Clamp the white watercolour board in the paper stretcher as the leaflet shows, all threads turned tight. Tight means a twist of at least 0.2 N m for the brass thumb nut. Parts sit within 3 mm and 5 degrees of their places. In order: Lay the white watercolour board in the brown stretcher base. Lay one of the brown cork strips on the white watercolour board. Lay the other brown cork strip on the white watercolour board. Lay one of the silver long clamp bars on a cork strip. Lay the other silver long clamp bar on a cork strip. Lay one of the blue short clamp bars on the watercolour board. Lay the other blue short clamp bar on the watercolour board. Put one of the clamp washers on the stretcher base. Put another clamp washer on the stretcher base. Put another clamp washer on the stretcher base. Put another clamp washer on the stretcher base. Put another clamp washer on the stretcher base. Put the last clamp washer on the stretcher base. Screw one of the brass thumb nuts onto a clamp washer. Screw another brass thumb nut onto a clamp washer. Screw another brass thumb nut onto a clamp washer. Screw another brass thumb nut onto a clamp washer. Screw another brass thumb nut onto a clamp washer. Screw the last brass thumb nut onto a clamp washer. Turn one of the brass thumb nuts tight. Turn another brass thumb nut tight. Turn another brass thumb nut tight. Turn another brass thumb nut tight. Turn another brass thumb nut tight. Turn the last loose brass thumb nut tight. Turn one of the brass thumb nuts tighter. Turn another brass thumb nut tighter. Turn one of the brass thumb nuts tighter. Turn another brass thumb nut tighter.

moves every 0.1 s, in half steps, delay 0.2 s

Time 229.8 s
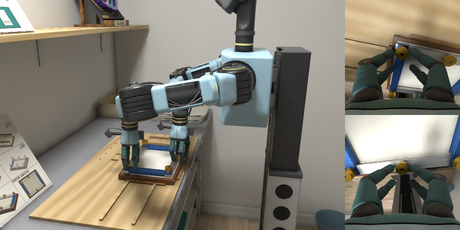C517 R506628544500600501521499598032t519476631i519524631m481523631r481477631e510566619 L461626526500600500491500600031t519523631i519476631m481476631r481524631e478551454

R491500518500360500500 L487500516500362500500
R487498516500360500500 L484500511500362500500
R485498513500362500500 L482498507500360500500
R484498509500362500500 L480498503500360500500
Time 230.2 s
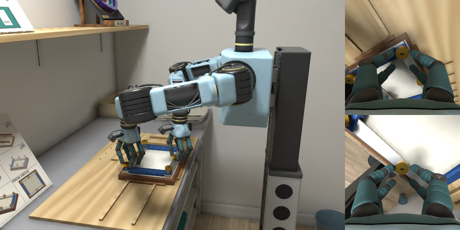C517 R505628548500600500440499580032t519476631i519524631m481523631r481477631e509559622 L459626529500600500419500559031t519523631i519476631m481476631r481524631e477554457

R480500505500362500500 L480498497500360500500e500504504
R480500501500360500500 L482500493498362500500
R480500495500360500500 L484500487498362500500
R482498491500360500500 L487500485500362500500
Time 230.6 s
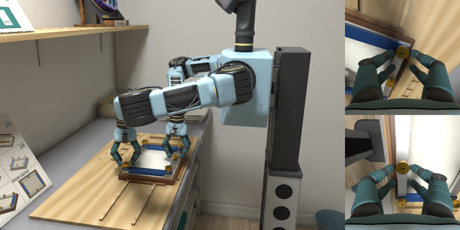C517 R502628550499600500400499509032t519476631i519524631m481523631r481477631e509554623 L455626530500600500402500478031t519523631i519476631m481476631r481524631e477556458

R484498487500362500500 L489498482500360502500
R489498484500370500500t500506500i500494500m500496500r500505500 L493498482500368502500t500495500i500505500m500505500r500495500
R492500490500410500500 L496498488500410500500
R498500496500458500500t500505500i500494500m500495500r500505500 L500500494500460500500t500495500i500505500m500505500
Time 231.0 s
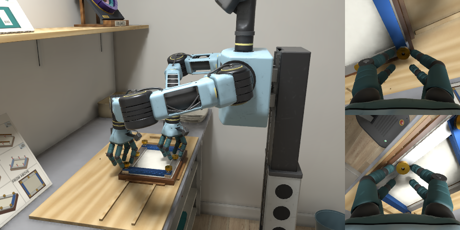C517 R499628548500600499427499431032t519476631i519524631m481523631r481477631e507550621 L453626528500600500451500413031t519523631i519476631m481476631r481524631e478557457

R502500500500494500500t500503499i500496499m500496499r500504499 L502500500500494500500t500498499i500503499m500503499r500497499
R504498504500514502500t500507497i500489496m500490497r500511496 L504498504500514500500t500493497i500510496m500510496r500491496
R508500508500554502500t500511496i500482493m500484494r500516494 L506498510500552500500t500489495i500516493m500515493r500485494
R512500512500598500500t500510496i500484494m500488495r500512495 L507498514500596500500t500489496i500515494m500513495
